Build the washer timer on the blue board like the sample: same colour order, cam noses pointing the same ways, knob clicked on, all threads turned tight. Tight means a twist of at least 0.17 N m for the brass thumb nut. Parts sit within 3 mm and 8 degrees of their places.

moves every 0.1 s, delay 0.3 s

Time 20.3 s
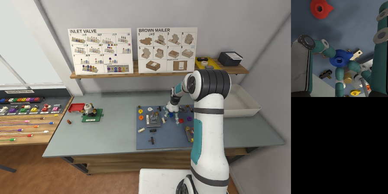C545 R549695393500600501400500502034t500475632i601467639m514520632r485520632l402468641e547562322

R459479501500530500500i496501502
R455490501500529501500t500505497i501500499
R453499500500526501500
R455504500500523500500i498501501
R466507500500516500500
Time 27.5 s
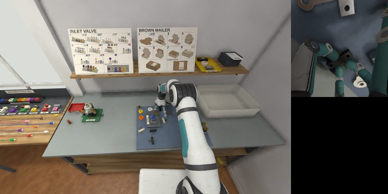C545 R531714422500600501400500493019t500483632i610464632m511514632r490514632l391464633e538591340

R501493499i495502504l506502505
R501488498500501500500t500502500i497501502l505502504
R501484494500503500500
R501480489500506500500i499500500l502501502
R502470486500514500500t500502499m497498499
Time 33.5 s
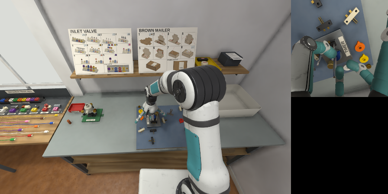C545 R501681378497600500461499592028t500478632i612464630m513518633r487518632l388464630e528551306

R467512490497466503500
R470520492497467504500
R475528493497468504500
R484533495498471504500
R491534496498476504500
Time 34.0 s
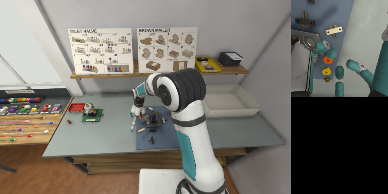C545 R482687373495600492414500551029t500478632i613464629m513518633r487518632l387464629e519557310

R496528498499483504500
R499520499500490503500
R501509499500495501500
R501502499
hold
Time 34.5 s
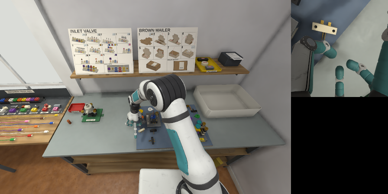C545 R476702371493599486401496516029t500478632i613464629m513518633r487518632l387464629e514566317

hold
R501506499
R501514499
R501515499500501501500
R501511499
R502506498
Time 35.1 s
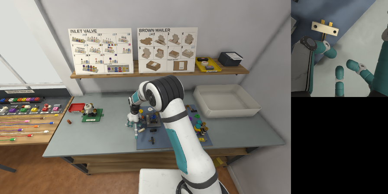C545 R476705371494599486401495513029t500478632i613464629m513518633r487518632l387464629e513568319

R501502497
R499501493l502500502
R497500489
R496499486l503500503
R495499485
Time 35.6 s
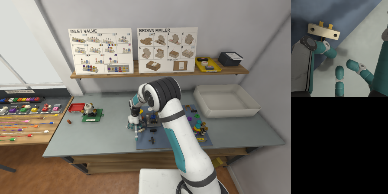C545 R476710371493599487401495514029t500478632i613464629m513518633r487518632l386463627e512571321

R495499484
R495499484l505501504
R495500486l505501504
R496500487l504501504
R498500491
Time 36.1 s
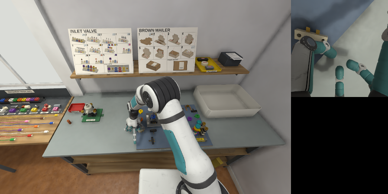C545 R473710365493599487401495514029t500478632i613464629m513518633r487518632l385462627e510568318

Rl505502505
Rl504502504
hold
Rl504502504
Rl505502505
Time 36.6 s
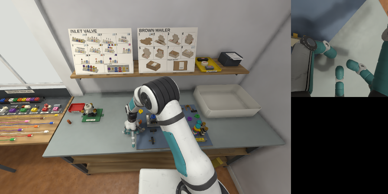C545 R471710360493599487401495514029t500478632i613464629m513518633r487518632l386462627e509567316

Rl506502505
Rl505502505
Rl504502504
Rl505502505
hold
R501500499l507503505
hold
Rl505502504
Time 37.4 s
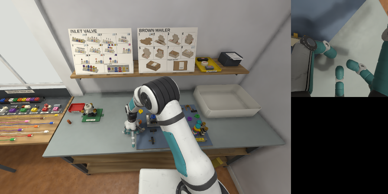C545 R471710360493599487401495514029t500478632i613464629m513518633r487518632l387463629e509567316

hold
Rl503501502
R501496499499501500500t500497500m502503499r498502500l504501503
R501487500499505500500t500493500m504506499r496505500l503501503
R503480504499513499500t500490501m506508501r494508501l501500502
R507477510499526496500t500493501l498499499
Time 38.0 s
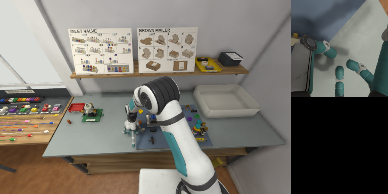C545 R471709360494599487401495514029t500477632i613464629m513518633r487518632l389464630e509567315

R509479516500536494500m503504501l497499498
R510486520500540494500
R511492521501542495500
R512495521501543495500
R512497520501543495500
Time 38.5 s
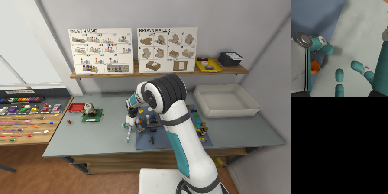C545 R475700367495599490420502560049t500468633i613464629m519526633r481526633l388464630e513563313

R511500520502543495500
R511502520502543495500
R511505521502543496500
R511509519503542497500
R510514516503538498500
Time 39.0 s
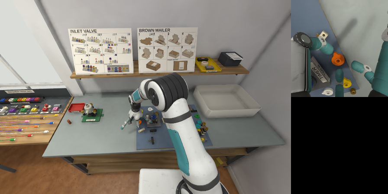C545 R480699377498600494481505598049t500468633i613464629m519526633r481526633l387464629e515564316

R507516512503531499500
R504516506502522499500
R502511502501513499500
R501504500501506500500
hold
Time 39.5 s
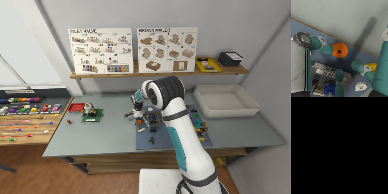C545 R484706386500600499547501588049t500468633i613464629m519526633r481526633l387464629e515570321

hold
hold
R501506498500501500500
R501513497500502500500
R501515497
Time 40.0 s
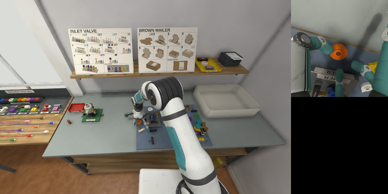C545 R484708387500600500554500584049t500468633i613464629m519526633r481526633l387464629e515572323

R500512498
R501507499
hold
hold
Rt500501499m499498499r501499499
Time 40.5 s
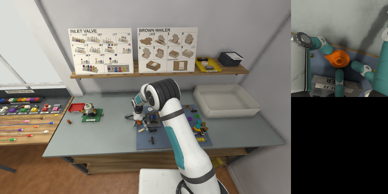C545 R484715386500600500556500583049t500468633i613464629m519526633r481526633l387464629e513575325

Rt500505499m497496499r503496499
Rt500507500r503496500
Rt500508500m497496500r503496500
Rm497496500r503496500
Rt500501500m500501500r503496500
Rt500502498i499500501m499499499r501499499l501500500
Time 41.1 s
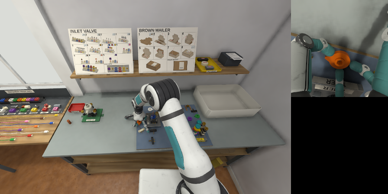C545 R485715386500600500556500583040t500473633i613464629m517523632r484523632l387464629e513576325

Rt500505497i495501505m498497498r501498498l503501503
R500498499t500504497i494502505m498497498l506502505
R500493499t500504498i494502505l506502505
R501487499i494502505l506502505
R501480499i494502505l506502505
R502472499i494502505l506502504
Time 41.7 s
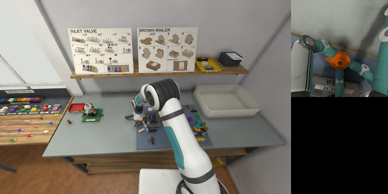C545 R484715386500600500556500583036t500476632i608465634m516522632r485521632l391465633e514575325

R503459500l506502504
R506448501i498500501m498497498r502498498l505501503
R511446502500495500500i500500499l506502503
R516451503499488500500t500504498r502497498l506502503
R516465503499473500500i502499499m497496498l506502503
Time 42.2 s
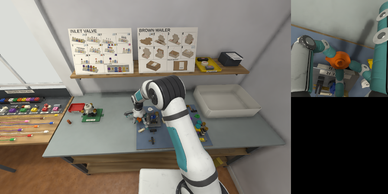C545 R485699386500600500556500583036t500476632i601467639m516522632r485521632l400468639e518565318

R514478503500459500500l505502503
R514487503500452500500
R514491503500450500500i501500499l503501502
R514493503500450500500
R514495503500450500500i499501501
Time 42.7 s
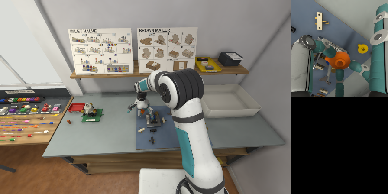C545 R491681388500600500521500598036t500476632i599468641m516522632r485521632l408470643e523557312

R514497502500450500500i497501502l501500500
R514498502500449500500
R514499503500449500500i499500500
R514499503501450500500i499500500
R514500503501450500500i499500501
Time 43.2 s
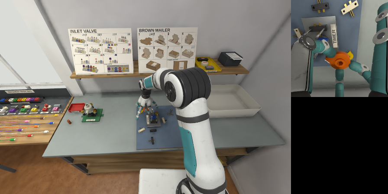C545 R498678390500600500434500575036t500476632i599468641m516522632r485521632l411471645e526556311

R515500503500450500500i496501502
R516500503500450500500i497501502
R516501503500450500500i500500499
R516503503500452500500i500501500
R515504503501457500500
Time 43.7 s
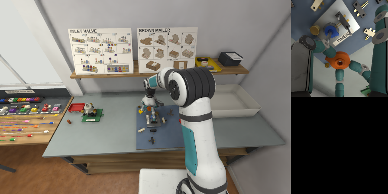C545 R506678392500600500400500491036t500476632i596469642m516522632r485521632l411471645e529556312

R512505502501467500500i497501502
R508506500500477500500
R504504500500488500500
hold
Ri500500499
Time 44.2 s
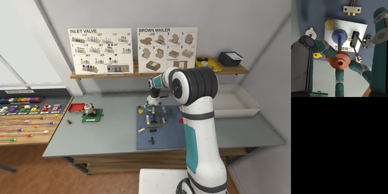C545 R513680394500600500438500421036t500476632i594470643m516522632r485521632l411471645e532557314

hold
hold
R501503499i498501501
R501507499
R501509499
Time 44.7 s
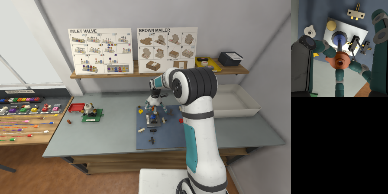C545 R514681394500600500447500415036t500476632i591470644m516522632r485521632l411471645e532557315

R501508499
hold
R501500499501500500500
hold
hold
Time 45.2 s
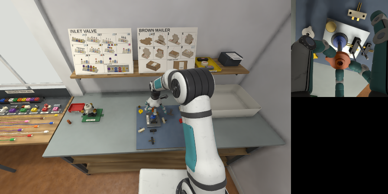C545 R514686394500600500447500415036t500476632i589471645m516522632r485521632l411471645e532559317

R501507499
R501516499
R501523499
R501525499
R501525498
